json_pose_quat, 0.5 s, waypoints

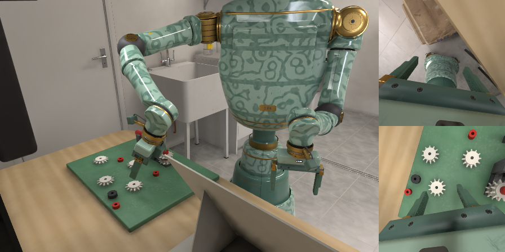R 459 -387 84, -5 -43 -90, -100 8 1, 70. L 403 81 30, 0 0 -100, 0 -100 0, 110. Camera 1134 -51 538, -89 -22 -40, -23 97 -4
{"right": {"position": [0.459, -0.387, 0.084], "rotation": [0.167, 0.661, -0.717, 0.147], "gripper": 0.070}, "left": {"position": [0.403, 0.081, 0.030], "rotation": [0.000, -1.000, 0.000, 0.000], "gripper": 0.110}}

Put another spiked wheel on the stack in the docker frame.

{"right": {"position": [0.474, -0.403, 0.063], "rotation": [0.161, 0.675, -0.704, 0.152]}}
